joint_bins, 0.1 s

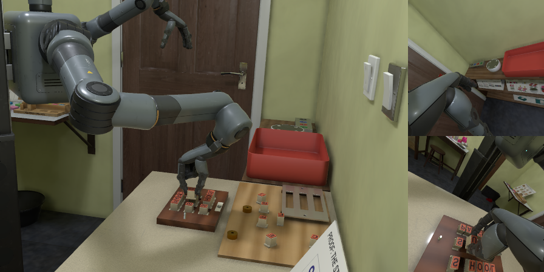R joints -18 67 9 109 102 -99 -106, 321 -431 74, 0 0 -100, -46 89 -1, 6, tips 17 31 123, 25 61 125, 6 45 63, -14 43 57. L joints 66 60 -37 116 62 -98 60, 588 148 414, 0 0 -100, -100 0 0, 96, tips 17 13 122, 29 -106 123, 6 -107 125, -18 -107 121. Torso joints 670. Camera -250 -1318 506, 54 80 -26, 83 -55 5

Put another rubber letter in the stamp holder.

129 128 126 128 127 128 129 0 128 128 128 128 128 128 128 128 128 128 128 128 128 128 128 128 128 128 128 255 128 128 128 128 128 128 128 128 128 128 128 128 128
